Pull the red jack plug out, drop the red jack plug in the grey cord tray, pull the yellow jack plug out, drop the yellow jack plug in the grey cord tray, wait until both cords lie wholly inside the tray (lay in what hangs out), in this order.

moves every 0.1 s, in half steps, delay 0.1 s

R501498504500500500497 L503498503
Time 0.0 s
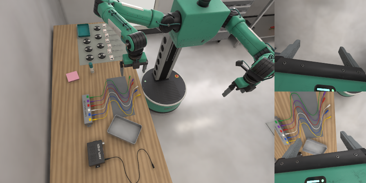C558 R512669383500600501597500525110e467625464 L650672359500600500597500526110e713654417

R497502503500504500500
R490508498497510500493
R479518494494518499500
R468528490494526499493
R460534486492532499500
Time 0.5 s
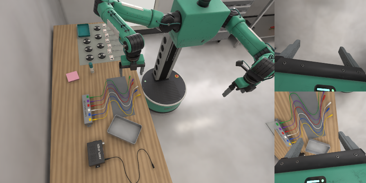C558 R507673382500600498599500513093e467625466 L650672359500600500597500525110e713654417

R458538483492536499492
R458540483490538500500
R458540483491536502492
R456538485491536502500
R456538485491536502493
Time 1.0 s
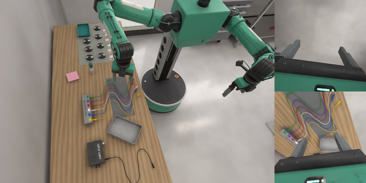C558 R496684376498600491598500480077e467623470 L650672359500600500597500525110e713654417

R456538485491538502500
R456538485493536504492
R455538483491536505500
R456540485491536505493
R454538486491536505500
